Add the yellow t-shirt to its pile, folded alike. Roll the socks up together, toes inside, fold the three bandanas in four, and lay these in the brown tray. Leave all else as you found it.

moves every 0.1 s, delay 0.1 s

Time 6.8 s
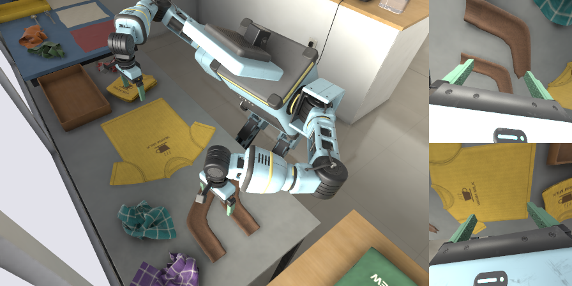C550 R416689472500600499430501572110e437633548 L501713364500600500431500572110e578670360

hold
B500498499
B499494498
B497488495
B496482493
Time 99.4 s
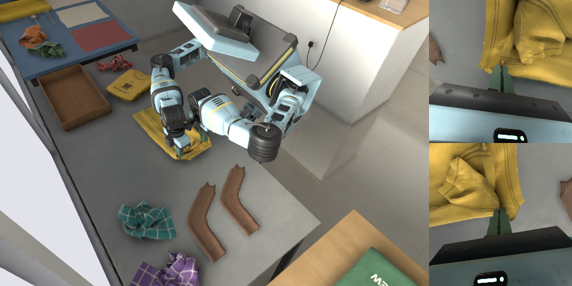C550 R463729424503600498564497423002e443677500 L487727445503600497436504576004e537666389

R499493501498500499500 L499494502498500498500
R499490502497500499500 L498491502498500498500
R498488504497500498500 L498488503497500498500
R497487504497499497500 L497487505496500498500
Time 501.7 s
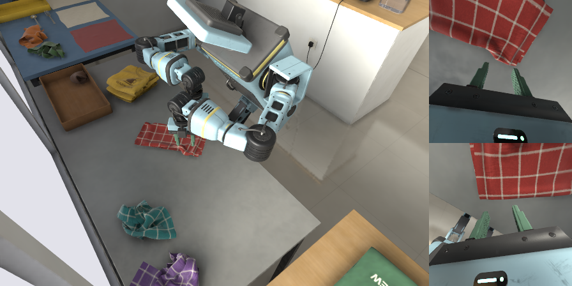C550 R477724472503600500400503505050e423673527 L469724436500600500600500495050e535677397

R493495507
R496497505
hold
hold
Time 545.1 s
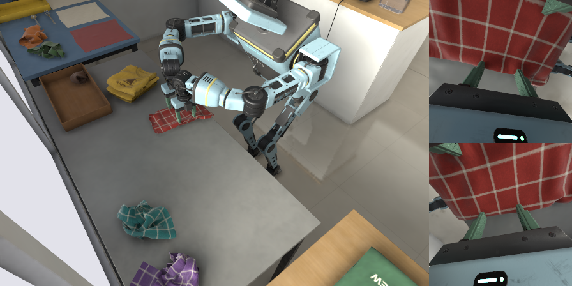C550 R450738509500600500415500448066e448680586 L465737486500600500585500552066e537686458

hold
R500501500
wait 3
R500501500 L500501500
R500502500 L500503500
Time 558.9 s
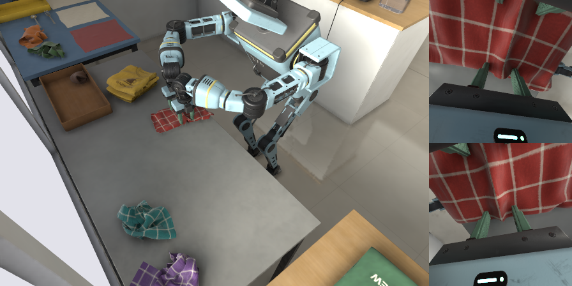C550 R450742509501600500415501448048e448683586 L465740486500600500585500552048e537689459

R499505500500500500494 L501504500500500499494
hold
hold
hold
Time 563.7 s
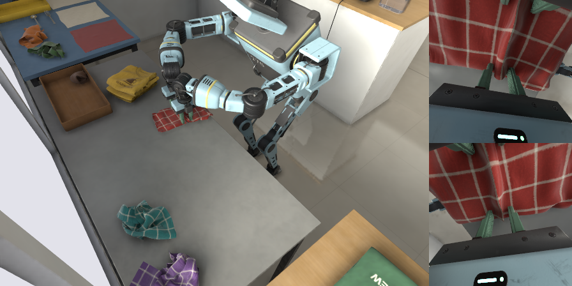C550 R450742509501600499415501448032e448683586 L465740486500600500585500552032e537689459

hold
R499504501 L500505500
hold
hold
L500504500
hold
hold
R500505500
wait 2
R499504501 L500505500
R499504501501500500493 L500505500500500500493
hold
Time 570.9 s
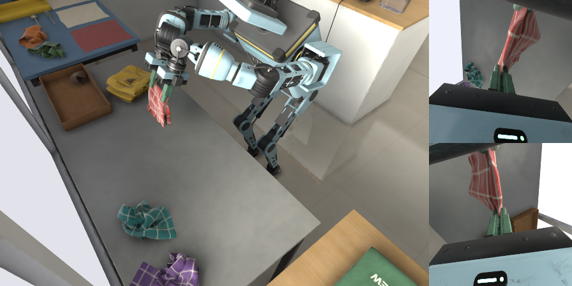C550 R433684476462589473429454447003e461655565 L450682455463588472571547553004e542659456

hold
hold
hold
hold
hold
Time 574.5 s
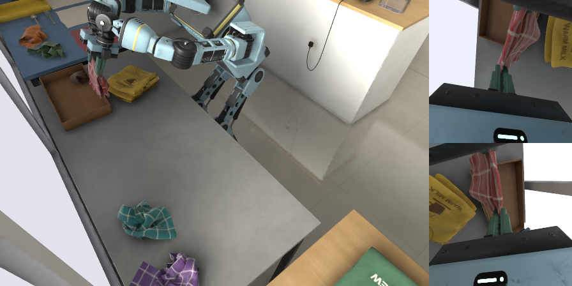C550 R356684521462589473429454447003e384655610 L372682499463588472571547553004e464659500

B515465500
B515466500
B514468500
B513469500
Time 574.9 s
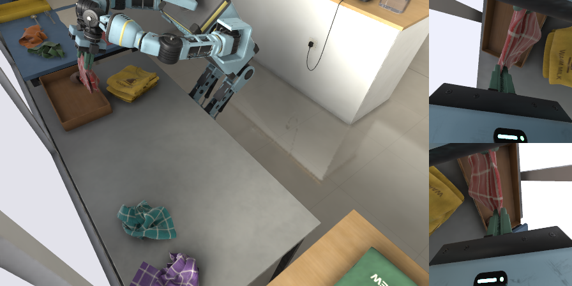C550 R341684529462589473429454447003e369655618 L358682507463588472571547553004e449659509

B512471500
B512473500
B511476500
B510478500
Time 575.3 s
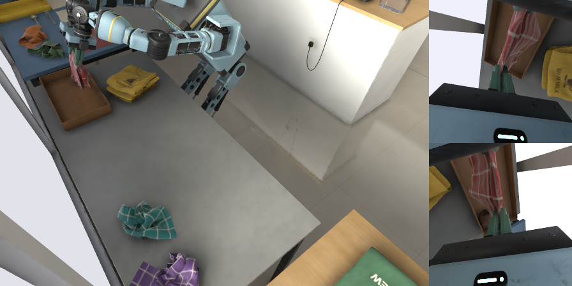C550 R329684536462589473429454447003e357655625 L345682515463588472571547553004e437659516

B508480500
B507483500
B506485500
B505488500
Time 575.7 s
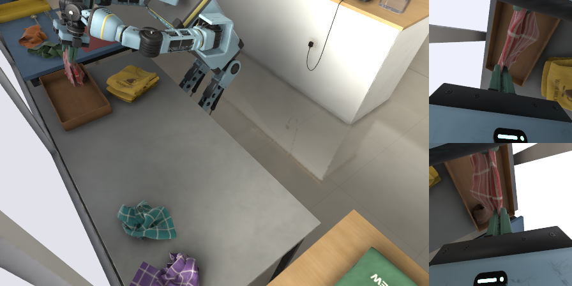C550 R321684541462589473429454447003e349655630 L337682519463588472571547553004e429659520

B504491501
B503493500
B502496500
hold
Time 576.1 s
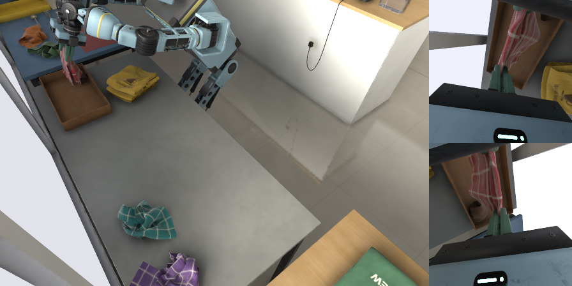C550 R317684543462589473429454446003e345655632 L333682521463588472571547553004e425659523

hold
hold
hold
hold
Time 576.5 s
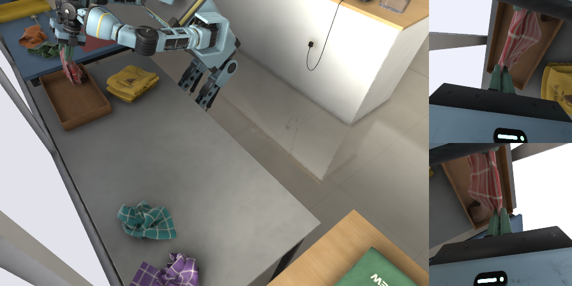C550 R317684543462589473429454446003e344655632 L333682521463588472571547553004e425659523

hold
hold
hold
hold
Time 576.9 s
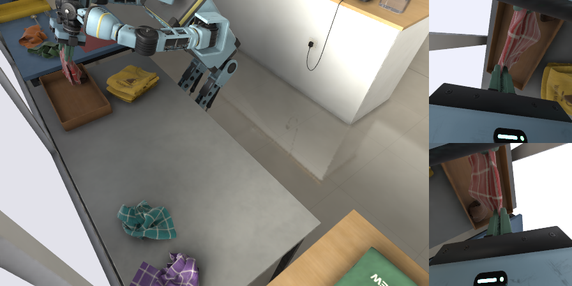C550 R317684543462589473429454446003e344655632 L333682521463588472571547553004e425659523

hold
R498500498499500501500 L498500498499500501500
R495501496498500502500 L495501496498500502500
R491503492497500504500 L491503492497500504500
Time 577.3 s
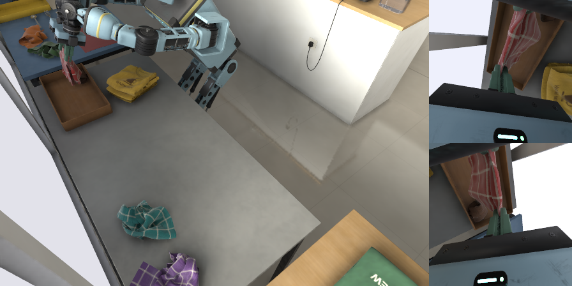C550 R316684543462588472430453447003e344655632 L333682521462588471571547553004e425659523

R486504488496500506500 L486504488496500506500
R482504484494499508500 L482506484495500508500
R479505481493499509500 L478507482493500509500
R476507480492500510500 L476507481492500510500
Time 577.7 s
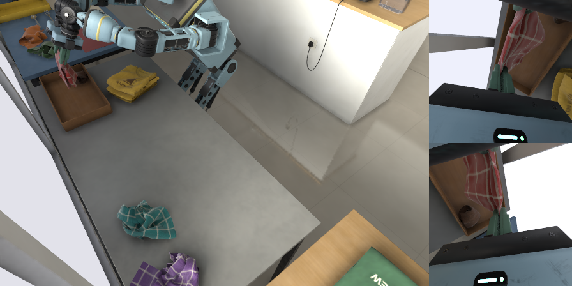C550 R311685538455583467434444450003e345657630 L327684516456583466567556550004e424661523

R475507480492500510500 L475507480492500511500
R475507480491499510500 L476508480493500511500
R476507479491499511500e502511492 L475508480492500512500
R474507478491500512500e506509490 L473508480491500512500
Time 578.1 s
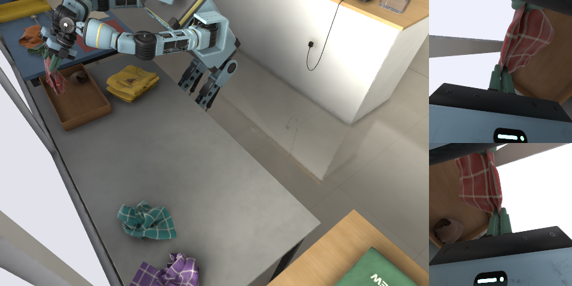C550 R300689529444571458443430457003e345662627 L317687507444571458557570543004e422666524

R472506477491500512500 L472507478491500512500e490511511
R472506477491500512500 L472508478491500512500e488511515
R473506479490500512500 L473506479491500513500
R478510483491500512500 L478510483491500513500
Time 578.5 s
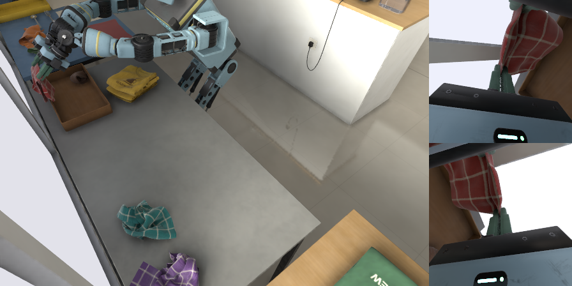C550 R288691520433555450456416467003e349667620 L305690498433554449544584532004e418671529

R483512487492500511500 L484512487492499511500
R491513492494500508500 L491514493495500508500
R496514497497500504500 L496514498497500504500
R499512499499500502500 L499512499
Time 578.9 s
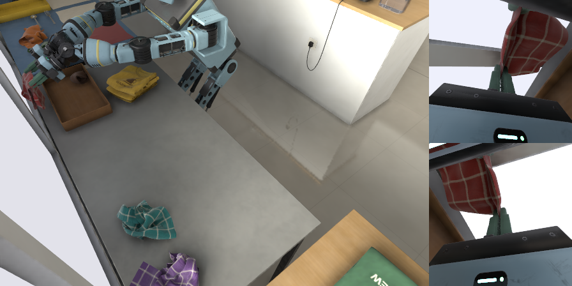C550 R281697514426538444470407477003e353674615 L297695492426538444530593523004e415677533

R500508500499500501500 L500508500499500501500
R500505500
L500502500500500500500
L500500500
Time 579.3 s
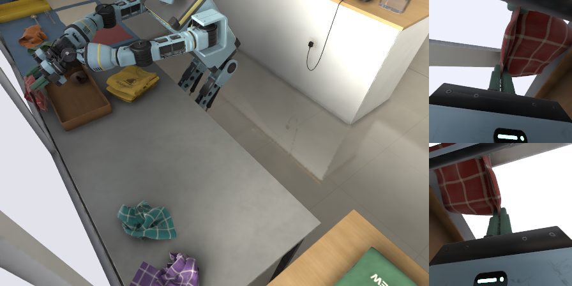C550 R281701514425536444472407478003e353677615 L297699492425535444528594521004e415680533

hold
hold
hold
hold
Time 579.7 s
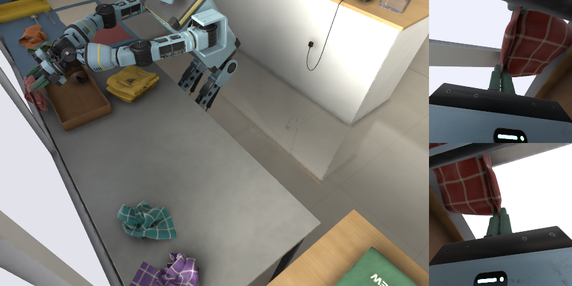C550 R281701514425536444472407478003e353677615 L297699492426536444529593521004e415680533

hold
hold
R501502501500500499500 L501502500
R502504501501500499500 L502504501501500499500
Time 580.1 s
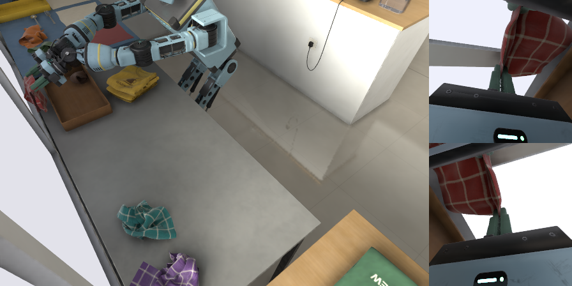C550 R281701514425536444472407478003e353677615 L297699492426536444529593521004e415680533

R503508502502500498500 L503509502502500498500
R505512503502500497500 L505512504502500497500
R507516506503500496500 L507516505503500496500
R510518507504500495500 L509517506504500495500
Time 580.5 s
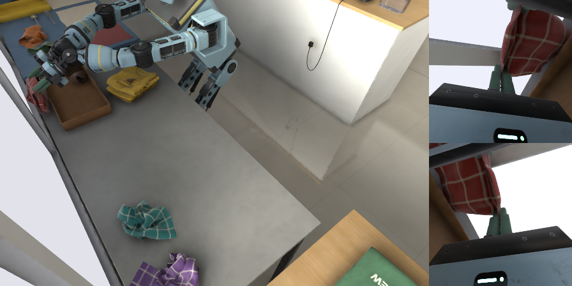C550 R282704515427539445469408476003e352677616 L299703493427539444531592524004e416681531

R512517508505500493500 L512518508505500493500
R513517509505500492500 L513517510506500492500
R515516511506500491500 L515515511506500491500e506498490
R516515513507500491500 L516514512506500491500e506497490
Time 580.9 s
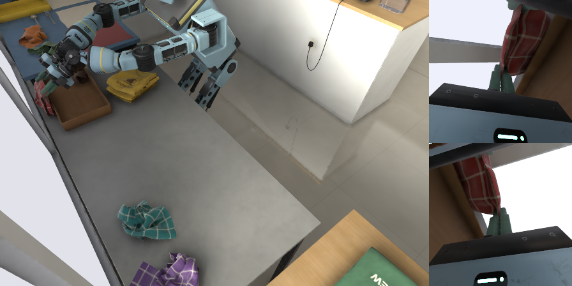C550 R287711518431550448460413470003e348678620 L304710497431550448539587530004e419683527

R517513513507500491500 L517514512507500491500e505498491
R517513512507500491500 L517514513507500491500
R516515513507500491500 L517514512507500491500
R516515513506500491500 L516515512507500491500
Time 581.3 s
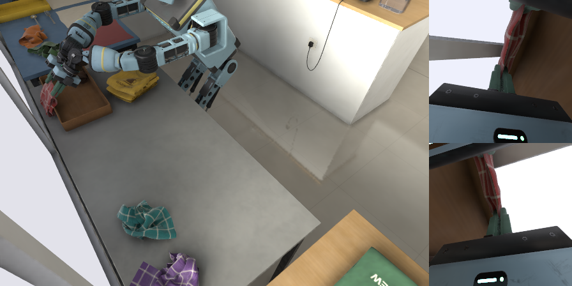C550 R294717524438563453449423462003e345678624 L311716502438563453550578538004e422682523

R516515512506500491500 L516515512506500491500
R516515512507500491500 L516515512506500491500
R516515512507500492500 L516514512507500491500
R516515512506500492500e497500504 L516514512507500491500
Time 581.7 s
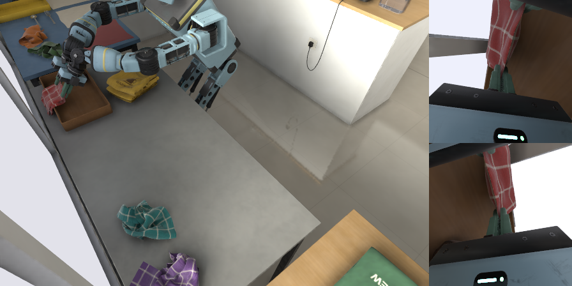C550 R301724529447575460440434455003e343678627 L318722507447575460560566545004e423683521

R516515513507500491500e498500503 L517514512507500491500
R516514513507500490500e499500501 L517514512507500491500
R517513512507500490500e500502500 L516514512507500491500
R516514512507500491500 L516514512507500491500
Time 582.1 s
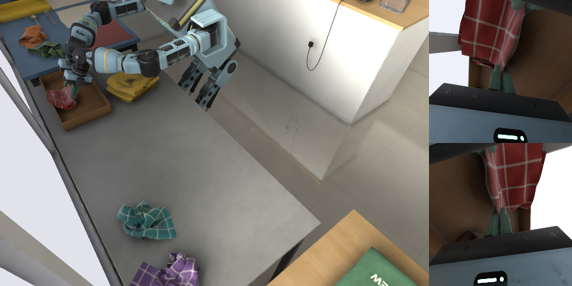C550 R308730534458585468432447449003e342679628 L325728513458585468567553551004e425684519

R513512510506500492500 L514512510506500492500
R510509508505500494500 L511508508504500493500
R507506505503500496500 L507506506503500495500
R505504503502500497500 L504504503502500497500
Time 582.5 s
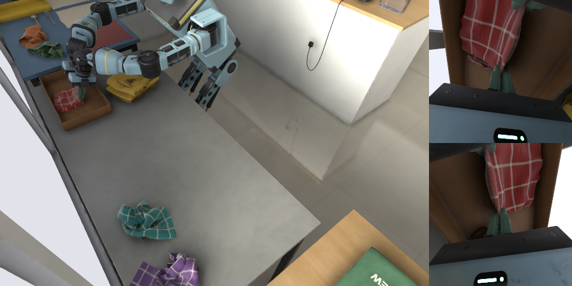C550 R314735539468592476427460445003e342680628 L331734517468592476573540555004e425686519

L502502501
hold
hold
R501502502501500499500 L502502501500500499500
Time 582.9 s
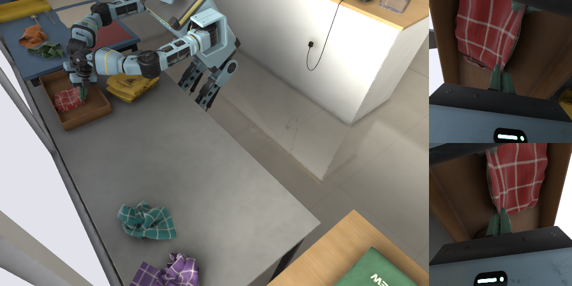C550 R316736540471593477426463444003e342681628 L332735518470593478574537556004e425686520

R502503503 L503503502501500499500
R503504503502501499500 L504503502501500498500
R503503502502501499500 L504503501501500498500
R502502501 L503503501
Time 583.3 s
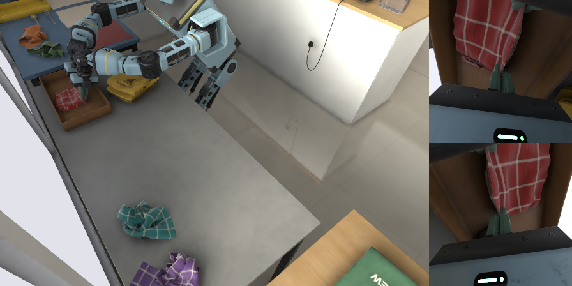C550 R317737541472594479425465444003e342681628 L333735519472594479575535556004e425687519

hold
hold
hold
R500500500500500499533 L500502500501500499532
L501501500
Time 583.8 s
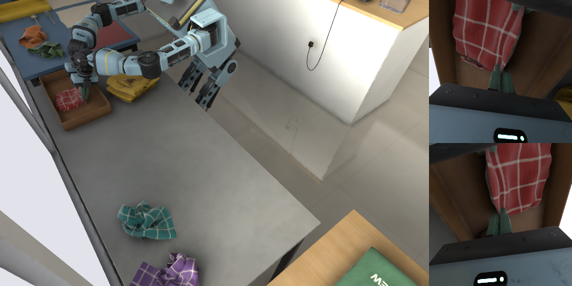C550 R317737541472594480425465443003e342681628 L333735519472594479575535556004e425687519

R500499501501500499500 L501500501501500498500
R502497501 L502498501
R502497501501499498500 L501497502501500498500
R502498501 L502497501
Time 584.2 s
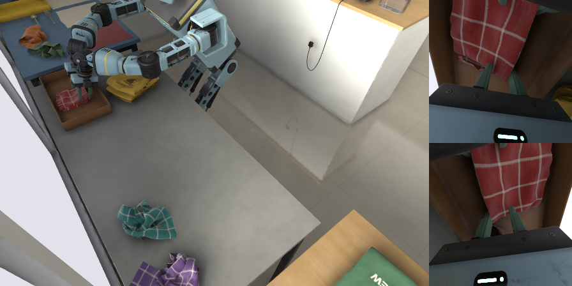C550 R317737541473594480425467443036e342681628 L334736519474595480575533557036e425687520

R501498500501500499500 L501498501501500499500
hold
hold
R500500501
